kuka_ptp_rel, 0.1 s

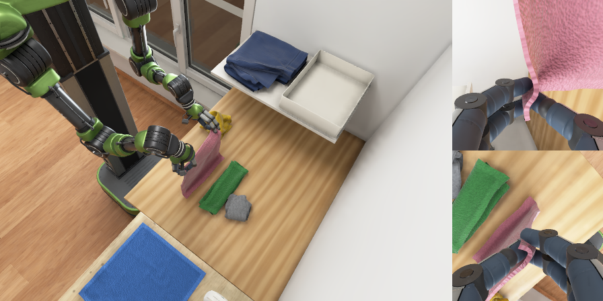R joints -15 20 113 21 -97 154, 553 -51 251, 0 -1 -100, -64 -77 1, 0, tips 0 -5 145, 12 2 146, -12 4 147. L joints -11 -19 135 -8 -85 13, 504 189 223, 94 6 -32, -32 -2 -95, 0, tips 0 5 144, 12 -3 146, -12 -2 147. Torso joints 672. Base. Camera 961 -372 1241, -30 43 -85, 77 64 5

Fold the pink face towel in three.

R: PTP_REL {A1 -0.12, A2 -1.26, A3 0.92, A4 -0.08, A5 0.35, A6 -0.03}
L: PTP_REL {A1 -0.25, A2 -0.88, A3 0.15, A4 -0.01, A5 0.28, A6 0.32}
